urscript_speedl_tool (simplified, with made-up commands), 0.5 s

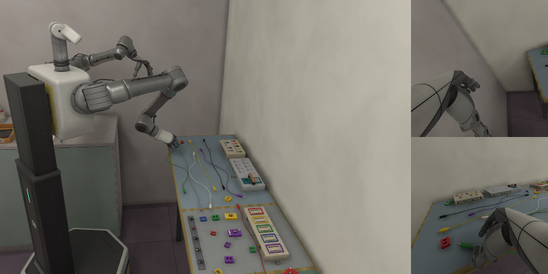R -135 866 1724, 28 79 54, 89 0 -45, 12, tips 16 30 122, 18 69 124, 7 47 80, -11 43 71. L -354 567 2031, 0 100 0, -71 0 -71, 104, tips 9 10 133, 25 -112 135, 7 -113 135, -11 -113 131. Base. Camera 901, 2 42 91, 100 -5 0

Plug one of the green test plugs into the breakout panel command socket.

right: speedl(in_tool([0.025, -0.002, 0.065, 0.01, 0.02, 0.01]), a=5)
right: rq_move(240)
right: set_thumb([-0.001, 0.000, -0.001])
right: set_index([-0.001, 0.001, -0.001])
right: set_middle([0.001, -0.001, 0.001])
right: set_ring([0.000, 0.001, -0.001])
left: speedl(in_tool([0.000, 0.000, 0.000, 0.00, 0.00, 0.00]), a=5)
left: rq_move(0)
left: set_thumb([0.000, 0.000, 0.000])
left: set_index([0.000, 0.000, 0.000])
left: set_middle([0.000, 0.000, 0.000])
left: set_ring([0.000, 0.000, 0.000])
set_base([0.000, 0.000, 0.000])
